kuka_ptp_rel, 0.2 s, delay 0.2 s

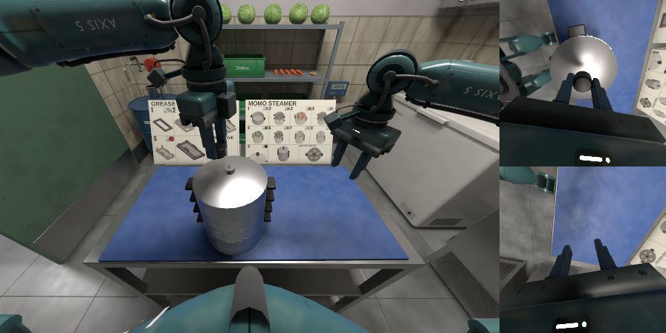R joints 113 53 -99 108 -74 95 -64, 427 -237 258, 0 0 -100, 88 47 0, 43. L joints 120 26 -95 98 -63 94 140, 412 69 327, 0 0 -100, 93 -37 1, 33. Torso joints 387. Base. Head 0 40. Camera 114 0 525, 77 0 -64, 0 -100 0

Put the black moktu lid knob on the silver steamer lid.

R: PTP_REL {A1 0.02, A2 0.15, A3 0.01, A4 0.12, A5 -0.01, A6 -0.01, A7 -0.03}
L: PTP_REL {A1 -0.41, A2 -0.56, A3 -0.36, A4 0.24, A5 -0.38, A6 -0.61, A7 0.67}
L: GRIP(23.0)
